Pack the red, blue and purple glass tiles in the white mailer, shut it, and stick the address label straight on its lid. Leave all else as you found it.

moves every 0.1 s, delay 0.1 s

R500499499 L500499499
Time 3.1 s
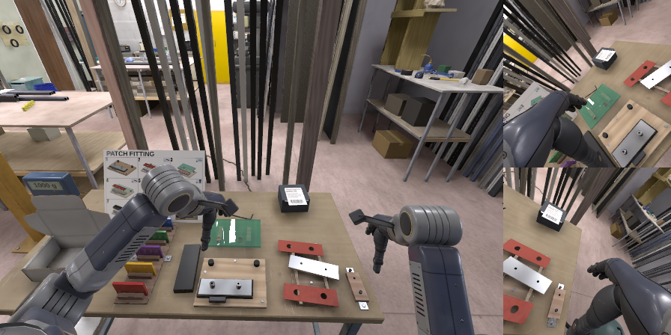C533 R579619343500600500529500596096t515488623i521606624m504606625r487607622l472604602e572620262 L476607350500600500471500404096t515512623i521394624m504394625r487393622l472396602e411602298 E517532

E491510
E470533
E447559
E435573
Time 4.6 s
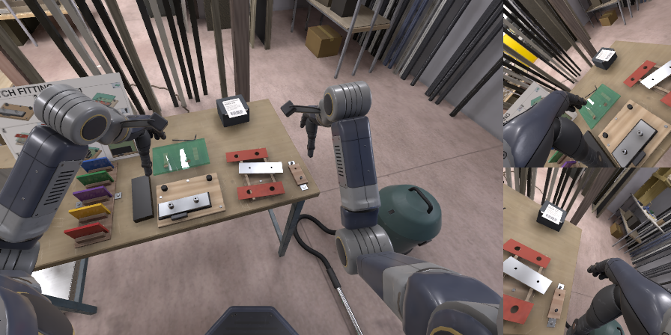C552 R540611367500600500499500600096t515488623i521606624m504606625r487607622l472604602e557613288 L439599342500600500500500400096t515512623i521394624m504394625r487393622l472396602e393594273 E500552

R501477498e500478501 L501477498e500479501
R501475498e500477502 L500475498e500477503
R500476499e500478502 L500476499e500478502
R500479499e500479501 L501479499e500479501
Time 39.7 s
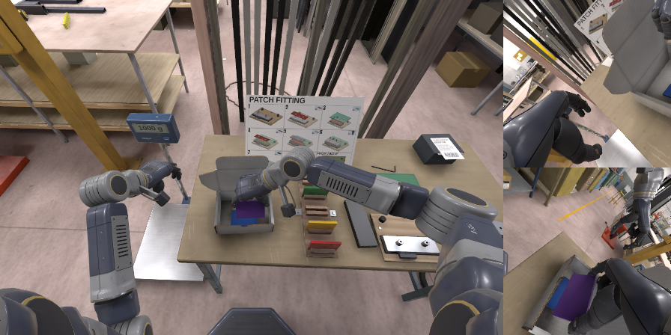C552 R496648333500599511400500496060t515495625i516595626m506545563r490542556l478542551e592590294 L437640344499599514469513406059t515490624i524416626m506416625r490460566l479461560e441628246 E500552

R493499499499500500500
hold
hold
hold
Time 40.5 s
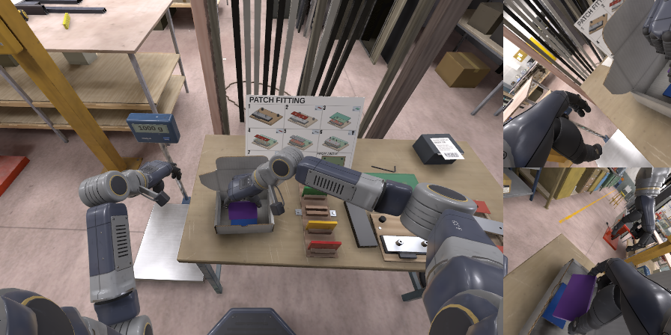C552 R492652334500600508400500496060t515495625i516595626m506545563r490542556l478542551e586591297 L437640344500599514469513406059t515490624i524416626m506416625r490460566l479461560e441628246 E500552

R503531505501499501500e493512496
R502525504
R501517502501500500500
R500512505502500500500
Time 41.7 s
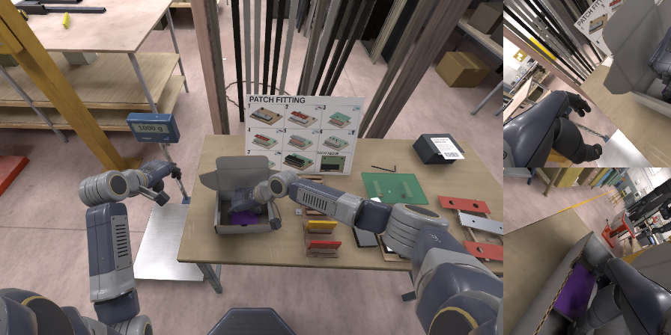C552 R493675340499598519400500495065t515492624i515599625m506545563r490542556l478542551e580602293 L437640344500599514469513406059t515490624i524416626m506416625r490460566l479461560e441628246 E500552

Rt500496499i500507498m500499505r500500503l500499504
Rm500500506r500499504l500499503
Rm500500506r500499508l501498506
Ri500502499m500500506l500500503
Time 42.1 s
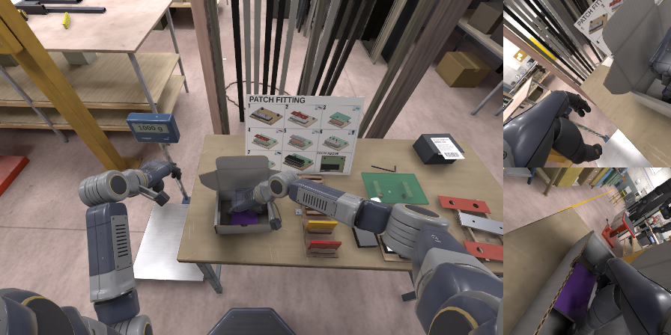C552 R493675340499598519400500495071t515488623i515603624m506544568r490541559l478541554e580602292 L437640344500599514469513406059t515490624i524416626m506416625r490460566l479461560e441628246 E500552

Rm500499505l500500503
Rr500500502l500500502
R500491497m500500502r500500502
R501477495e509489504
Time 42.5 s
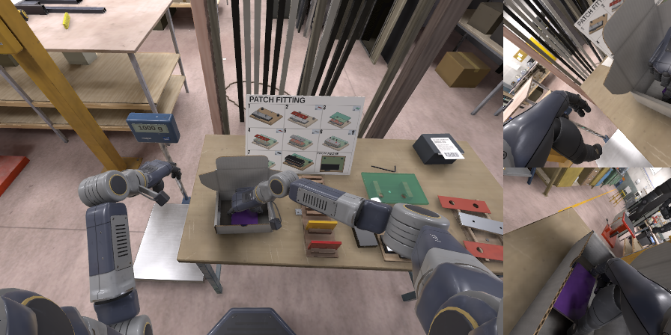C552 R493674340499598519400500495069t515488623i515601625m506543573r490541565l478540558e580602292 L437640344500599514469513406059t515490624i524416626m506416625r490460566l479461560e441628246 E500552

R501465493l500500501e514484506
R501458491e515483506
R507457488500501500500e519484500
R519462484502501500500l501499501e527486491
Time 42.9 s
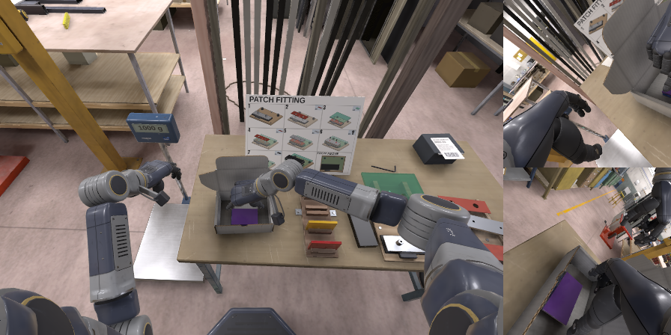C552 R493658337499598519400500496070t515488623i515601625m506544574r490541566l478540559e585596294 L437640344500599514469513406059t515490624i524416626m506416625r490460566l479461560e441628246 E500552

R534473479504501500500e537491477
R548485476505502500500e544496461
R556494473505503500500e545496448
R558498473506503500500e542492441
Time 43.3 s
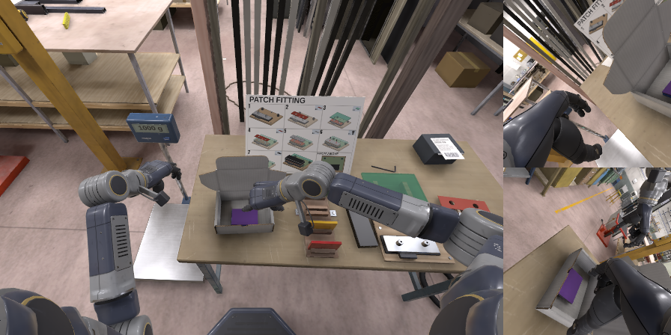C552 R510648328499597526400500499070t515488623i515601625m506544574r490541566l479539560e601592284 L437640344500599514469513406059t515490624i524416626m506416625r490460566l479461560e441628246 E500552

R556500474505503500500
R553503475503502500500
R551505477502501499500
R550506478502501499500
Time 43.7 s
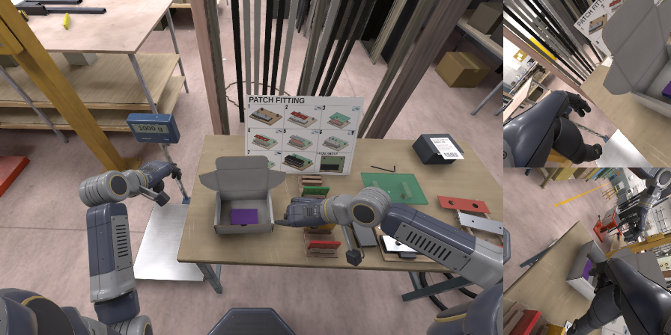C552 R535649318500595533400499503070t515488623i515601625m506544574r490541566l479539560e617587257 L437640344500599514469513406059t515490624i524416626m506416625r490460566l479461560e441628246 E500552

R546506479
R540505482501500500500
R527503488501500500500
R511501494
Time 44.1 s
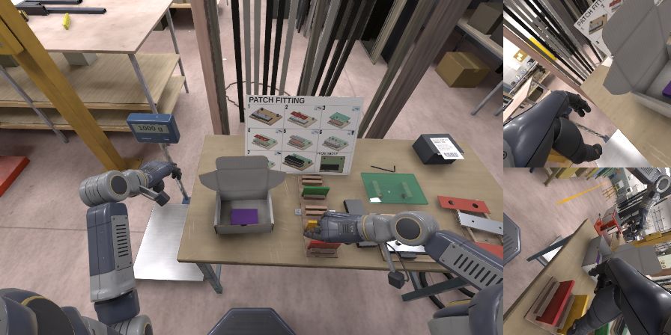C552 R554651309500594535400499503070t515488623i515601625m506544574r490541566l479539560e621580233 L437640344499599514469513406059t515490624i524416626m506416625r490460566l479461560e440628247 E500552

hold
R500500500
hold
hold
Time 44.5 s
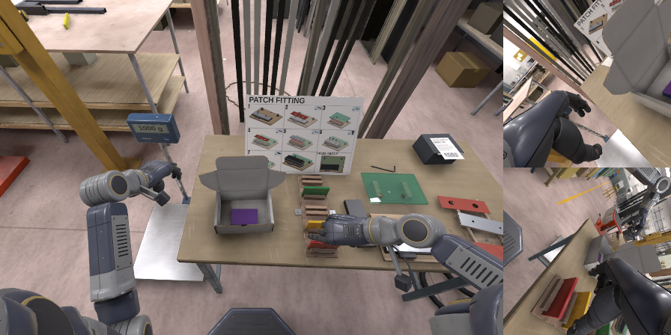C552 R555651309501594535400499503070t515488623i515601625m506544574r490541566l479539560e622579232 L437640344499599514469513406059t515490624i524416626m506416625r490460566l479461560e441628246 E500552

R500509498508501499500e496505489
R499519497515500499500e493509480
R498522497516500499500e492510482
R499523497514500499500e492510486
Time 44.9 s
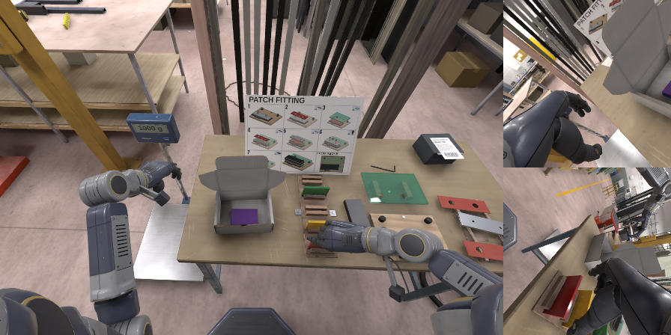C552 R555656309502588548400500504070t515488623i515601625m506544574r490541566l479539560e620581228 L437640344499599514469513406059t515490624i524416626m506416625r490460566l479461560e440628246 E500552

R500522498508500499500e495508496
R500518499t500503501i499497500e499505505
R499510500t500511501i499501500e501502506
R500503499e501500503
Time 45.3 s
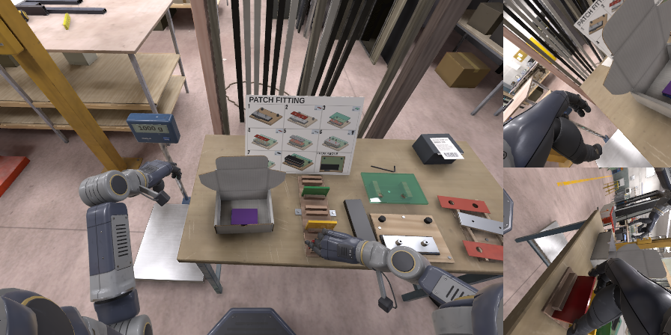C552 R555665309503583556400501504067t515489623i515598626m506544574r490541566l479539560e618585225 L437640344499599514469513406059t515490624i524416626m506416625r490460566l479461560e440628247 E500552

Rt501502501i501499500e501499501
Rt501503502i501488503m500500498r500500497l500501498
Rt501509503i501480504m500500497l500500497
Rt501516503i501485502m500500497l501500497
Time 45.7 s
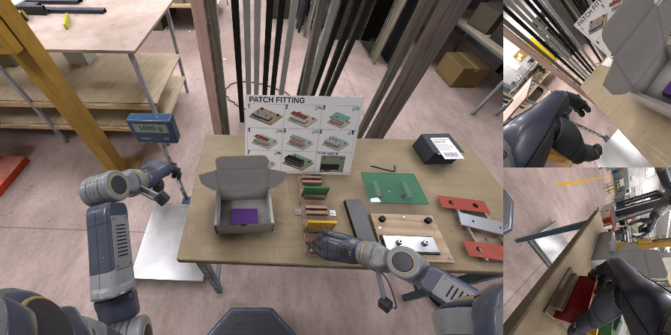C552 R555665309503583556400500504064t515491624i515596627m506544573r490541565l479539559e618584226 L437640344499599514469513406059t515490624i524416626m506416625r490460566l479461560e440628247 E500552

Rt500519503i500487501m500500497r500500497l501500497
Rm500500497
Rt500517503i500487501m500500497r500500497l500500498
Ri500486502m500500497r500500497l500500498
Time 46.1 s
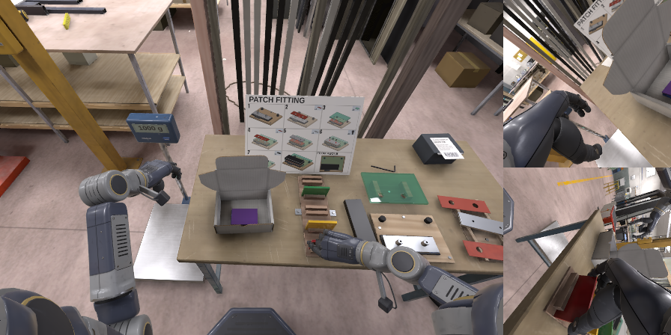C552 R555665309503583556400501504061t515494625i515595626m506544569r490540562l479539555e618584226 L437640344499599514469513406059t515490624i524416626m506416625r490460566l479461560e440628247 E500552

hold
Ri501485502m500500497r500500497l500501498
R499500500
R499499500m500500497r499501498l500501498
R499494500e505492506
R499487499e511481512
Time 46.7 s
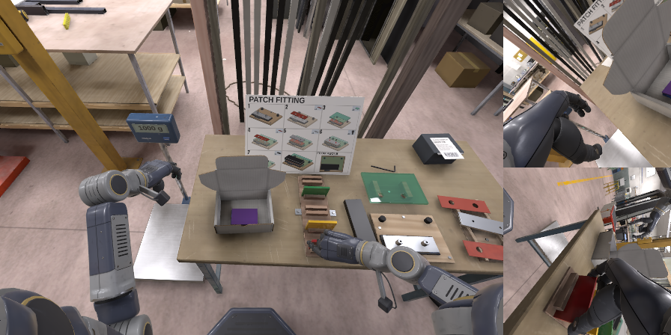C552 R555665309503583556400501504062t515493624i515595627m506544565r490540558l479540552e618584226 L437640344499599514469513406059t515490624i524416626m506416625r490460566l479461560e440628247 E500552

R500476499t499516503m500501499r500501499l500501499e513472512
R498467500e513467513
R491462502499500500500e513463523
R481462506497499500500r500502499e510470531
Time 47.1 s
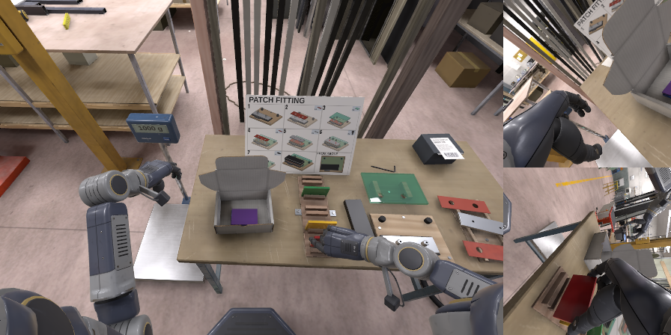C552 R555656309503583556400501504062t515493624i516595627m506545563r490542557l478541551e624573232 L437640344499599514469513406059t515490624i524416626m506416625r490460566l479461560e440628246 E500552

R468475511493498501500e501502533
R459491516490499500500
R452498520488499500500
R446501522487499500500
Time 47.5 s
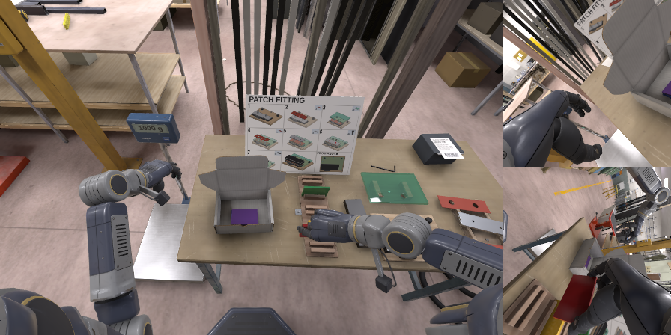C552 R542645314501588548400501501062t515493624i516595627m506545563r490543556l478542551e625572247 L437640344499599514469513406059t515490624i524416626m506416625r490460566l479461560e440628247 E500552

R442502522487499500500
R443502521487498500500
R445501520488498500500
R446501519488498501500e455505555
